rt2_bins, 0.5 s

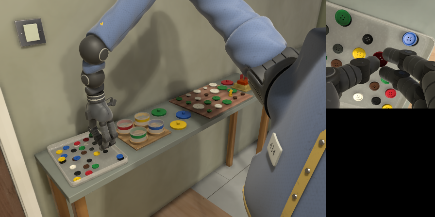R 593 -463 68, 1 -1 -100, -75 66 -1, 0, tips 0 -12 175, 15 12 177, -15 9 177. Base. Camera 387 376 612, -2 -90 -44, -100 4 -3

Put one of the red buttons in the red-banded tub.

0 114 92 143 128 128 128 255 128 126 129 128 129 129 128 129 128 128 128 128
